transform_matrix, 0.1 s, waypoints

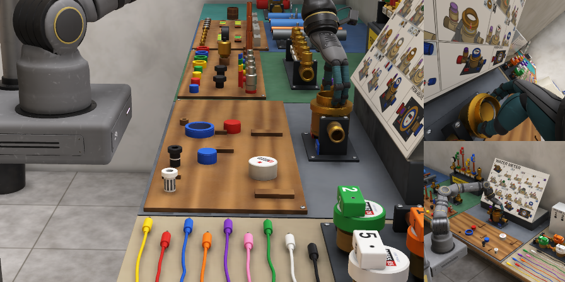R 575 -5 924, 0 2 -100, 18 -98 -2, 48, tips 11 7 105, 20 67 105, 6 68 105. Base. Camera 389 -1261 1264, -3 95 -32, 100 3 0
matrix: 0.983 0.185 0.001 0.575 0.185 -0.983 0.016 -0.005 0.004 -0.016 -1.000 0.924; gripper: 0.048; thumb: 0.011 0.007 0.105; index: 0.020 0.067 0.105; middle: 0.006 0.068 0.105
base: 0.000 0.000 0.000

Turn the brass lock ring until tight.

matrix: 0.997 -0.077 -0.002 0.573 -0.077 -0.997 -0.001 -0.005 -0.002 0.001 -1.000 0.923; gripper: 0.034; thumb: 0.013 0.009 0.105; index: 0.021 0.066 0.105; middle: 0.005 0.067 0.105
